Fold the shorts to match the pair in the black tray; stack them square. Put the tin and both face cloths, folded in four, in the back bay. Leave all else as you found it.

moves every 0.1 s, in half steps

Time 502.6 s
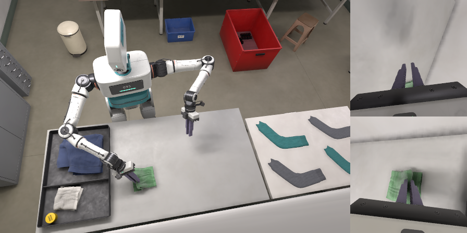C563 R459846306550581471414543473009e362788364 L540815376505582443550449430018e568764482

R459496484504494485500
R460498483504494485500
R460498483506494487500
R459500484503494490500
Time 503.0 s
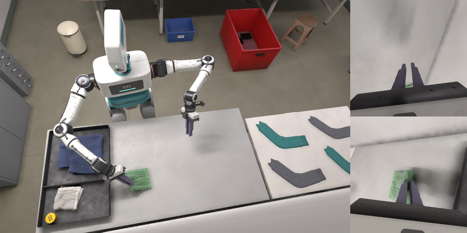C563 R450845302560576476420553471009e353791367 L540815376505582443550449430018e568764482

R459500484504494493500
R459500484502494494500
R460500483502494494500
R460502483502492494500
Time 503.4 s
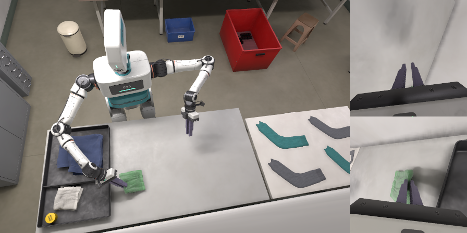C563 R441845299564574480424557468009e349793369 L540815376505582443550449430018e568764482

R460500483502492494500
R458498481
R458494478501500498500
R459492477501500498500e496490499
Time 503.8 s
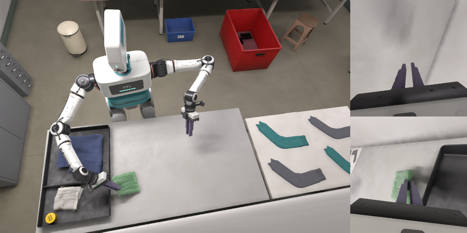C563 R432845294566573482426559467009e347793370 L540815376506582443550449430018e568764482

R462490477500500497500e495486496
R462490477e496492499
R461490478501502498500
R461490478501504498500
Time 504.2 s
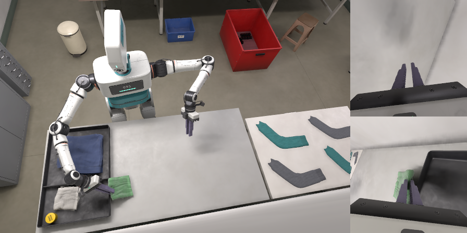C563 R423842289567572482427560468009e347791370 L540815376506582443550449430018e568764482

R465490479500504500500
R470492483500504500500
R477494487500504500500
R482496490500504500500
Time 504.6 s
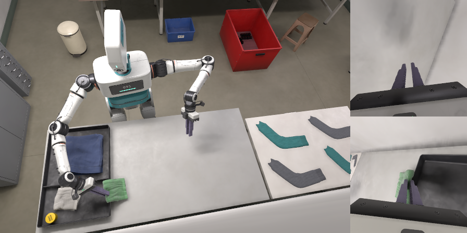C563 R417841286567572480426560470009e346790369 L540815376506582443550449430018e568764482

R485496493
hold
hold
hold
R498500499
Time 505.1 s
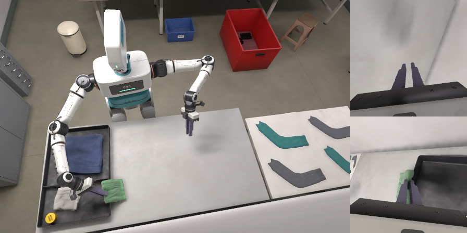C563 R415840285566572479426560471009e346790370 L540815376506582443550449430018e568764482

R495500496500502500500
R489498494500504500500
R482496490500506500500
R475496487500506500500
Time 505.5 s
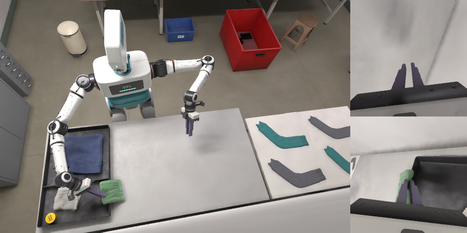C563 R412840283565572477425560473009e345790370 L540815376506582443550449430018e568764482

R470498486500508500500
R469498487500508500500
R468500489500508500500
R466502490501510498500
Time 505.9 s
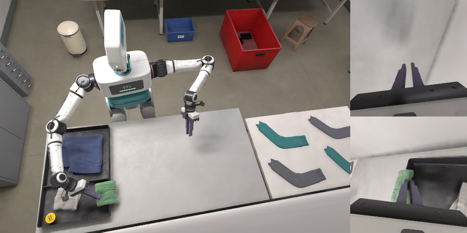C563 R405840280564572473423560477009e343789371 L540815376505582443550449430018e568764482

R466506490501510498500
R468510492500508500500
R467514493500508500500
R467516493500508500500
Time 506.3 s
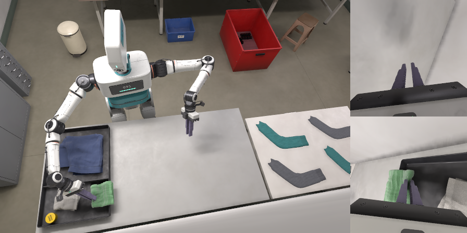C563 R398842279563572469422560482009e340790373 L540815376505582443550449430018e568764482

R468516495500508500500
R468514495500508500500
R468514497500508500500
R468516497502506501500e488496508
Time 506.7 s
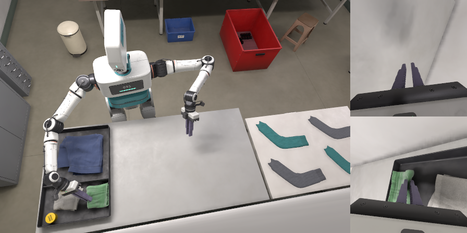C563 R391845278561572466421560486009e337792375 L540815376505582443550449430018e568764482

R468516497502506501500
R468516497500506500500
R472520500500506500500
R477518499500504503500
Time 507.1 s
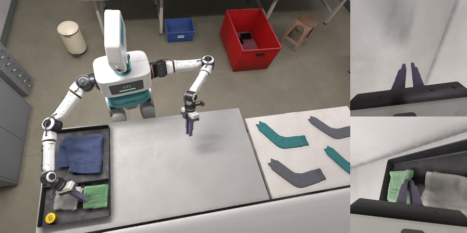C563 R384849278559572464421560490009e335792376 L540815376506582443550449430018e568764482

R482512500
R487510500500502503500
R493506499
hold
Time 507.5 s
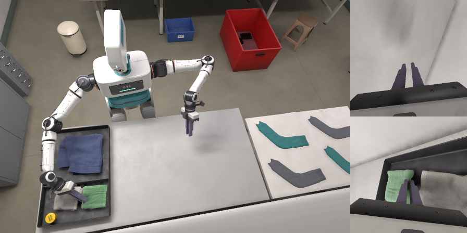C563 R382851278558573463420559490009e334793376 L540815376506582443550449430018e568764482

hold
R502496501
R502490501
R504484501500500503500
R507482504502500504500
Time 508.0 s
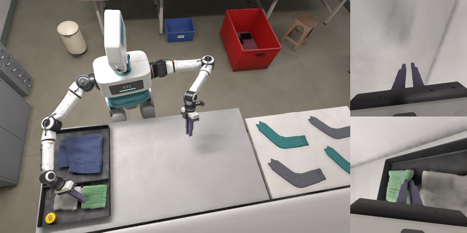C563 R383849278557573463419558490009e334792377 L540815376506582443550449430018e568764482

R510482503502500504500
R510480503502498504500
R510482503502498504500
R513484503502500504500
